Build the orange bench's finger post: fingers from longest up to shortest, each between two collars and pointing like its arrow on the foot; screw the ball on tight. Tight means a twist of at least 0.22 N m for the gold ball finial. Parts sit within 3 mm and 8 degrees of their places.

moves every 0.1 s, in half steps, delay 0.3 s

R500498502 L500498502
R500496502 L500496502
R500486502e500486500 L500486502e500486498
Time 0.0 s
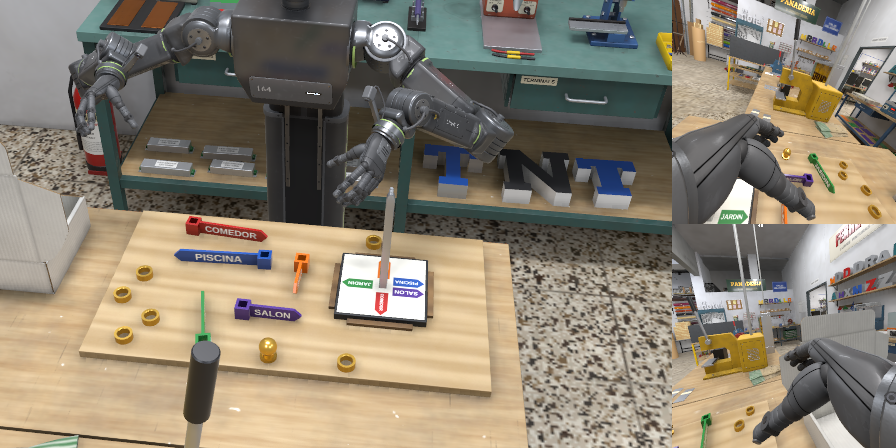C539 R394712583542555428433466434081t513490603i518589604m503590605r489590602l476588586e358741682 L503718550417555488486500599080t513510603i518411604m503411605r489410602l476412586e586736618

R500470502e500472500 L500470502e500472500
R501452504e500454500 L502452502e500454500
R501438504e498440496 L502438504e498444496
R502430504e495432495 L502432504e497440494
R500432502e496434497 L500432502e497440494
R500436502e498436498 L500436502e498442496
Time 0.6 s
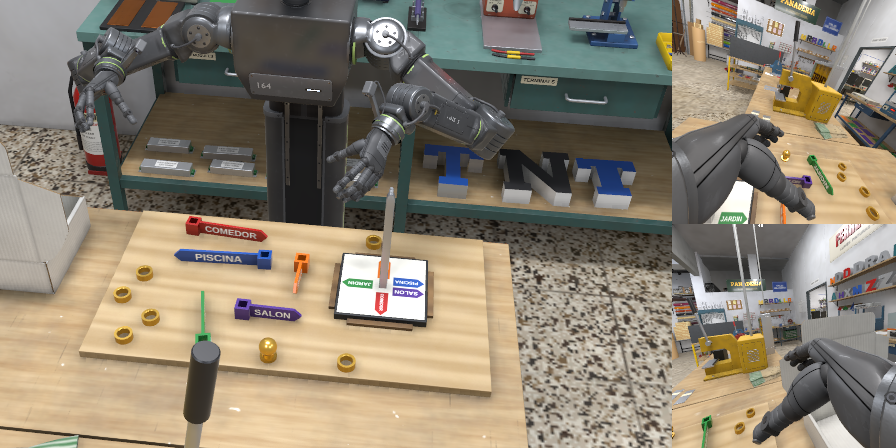C539 R393709583543555428433466434081t513490603i518589604m503590605r489590602l476588586e357738682 L503714550417555488486500599080t513510603i518411604m503411605r489410602l476412586e586732618

R500440502e500440500 L500440502e498442498
R500442502e500442500 L500442502e500442500
R502442504e500442500 L501442504e500444500
R502444504e500444500 L500442502e500444500
R502442504e500442500 L500442502e498444500
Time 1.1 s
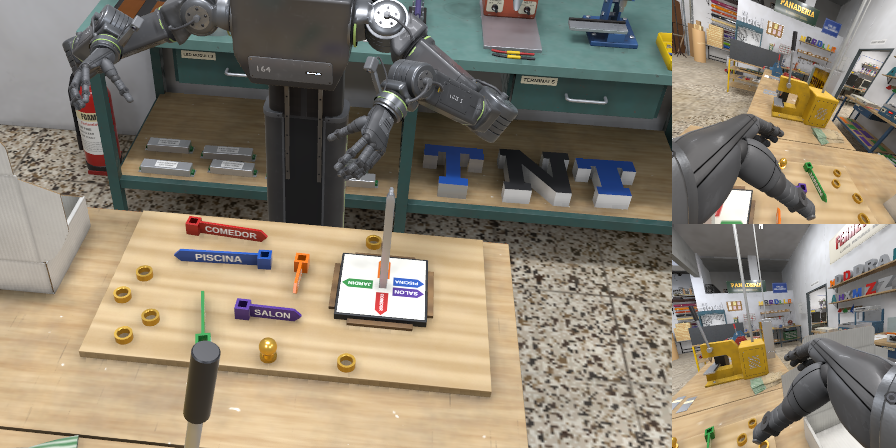C539 R393696583543556429433466434081t513490603i518589604m503590605r489590602l476588586e357725681 L503701550417555488486500599080t513510603i518411604m503411605r489410602l476412586e585721617

R500440502e500442500 L500440502e498442500
R500436502e500438498 L502438502e500440500
R500440502e500442500 L502440504e500440500
R500450502e504450503 L502450504e502446504
R500466502e504466503 L501466504e501460504
